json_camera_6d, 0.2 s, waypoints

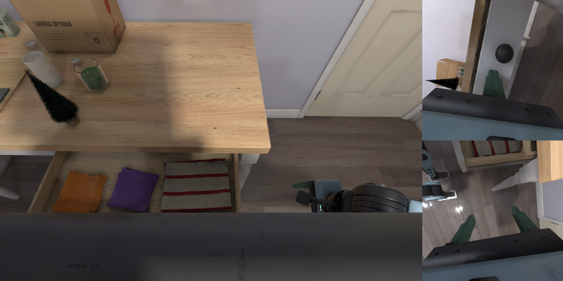R 232 167 539, -21 24 95, 0 -97 24, 80. L -279 262 603, 25 -74 63, 1 65 76, 0. Base. Head 0 58. Camera 1335, 0 -53 -85
{"right": {"position": [0.232, 0.167, 0.539], "rotation": [-0.978, -0.051, -0.200, 0.001, -0.970, 0.245], "gripper": 0.080}, "left": {"position": [-0.279, 0.262, 0.603], "rotation": [0.969, 0.180, -0.169, 0.012, 0.649, 0.760], "gripper": 0.000}, "base": [0.000, 0.000, 0.000], "head": [-0.001, 1.018]}

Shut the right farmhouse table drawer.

{"right": {"position": [0.232, 0.167, 0.540], "rotation": [-0.978, -0.052, -0.200, 0.001, -0.969, 0.246], "gripper": 0.080}, "left": {"position": [-0.278, 0.230, 0.624], "rotation": [0.969, 0.181, -0.166, 0.012, 0.639, 0.769], "gripper": 0.000}, "base": [0.000, 0.000, 0.000], "head": [-0.001, 1.018]}
